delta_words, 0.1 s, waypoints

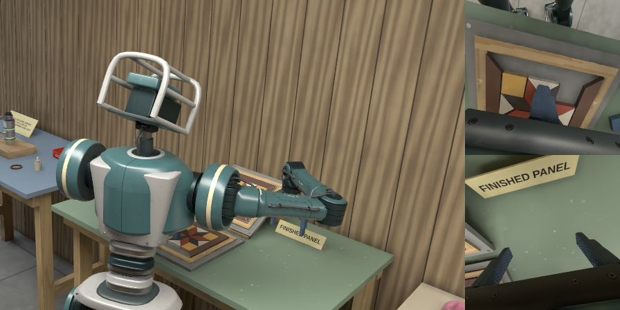R 256 826 1710, 0 100 0, 78 0 -62, 110. L -125 870 1678, 0 100 0, -78 0 63, 0. Base. Camera 923, 2 32 95, 100 -8 0

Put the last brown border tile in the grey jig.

R right 0 tipaway 0 L left 5 up 7 away 8 open 40 B500500500
